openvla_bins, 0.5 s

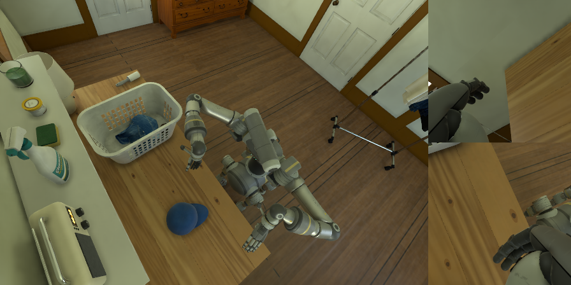R -144 145 1154, -46 83 32, 25 -23 94, 36, tips 13 15 105, 18 64 106, 3 63 105, -11 64 102, -23 66 92. L 183 468 1015, -24 59 77, 59 -54 60, 81, tips 13 31 89, 18 -110 89, 3 -111 90, -11 -111 87, -25 -104 72. Camera 1347, 14 -49 -86

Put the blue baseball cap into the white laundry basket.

177 210 144 103 142 174 115 128 128 128 128 128 128 128 128 128 128 128 128 128 128 128 128 128 128 128 128 128 255 128 128 128 128 128 128 128 128 128 128 128 128 128 128 128
